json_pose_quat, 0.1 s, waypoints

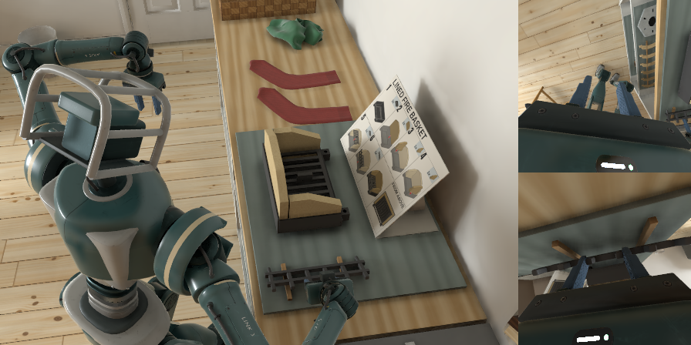R 298 -390 58, 48 48 -74, -70 71 1, 62. L 373 259 284, 0 0 -100, 27 -96 0, 46. Base. Camera -328 -665 1225, 54 40 -74, 59 -81 -1
{"right": {"position": [0.298, -0.390, 0.058], "rotation": [0.334, -0.353, 0.863, 0.139], "gripper": 0.062}, "left": {"position": [0.373, 0.259, 0.284], "rotation": [0.002, 0.991, 0.135, -0.001], "gripper": 0.046}, "base": [0.000, 0.000, 0.000]}

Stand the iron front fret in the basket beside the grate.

{"right": {"position": [0.305, -0.384, 0.073], "rotation": [0.254, -0.367, 0.888, 0.107], "gripper": 0.052}, "left": {"position": [0.372, 0.260, 0.284], "rotation": [0.005, 0.991, 0.137, -0.001]}}
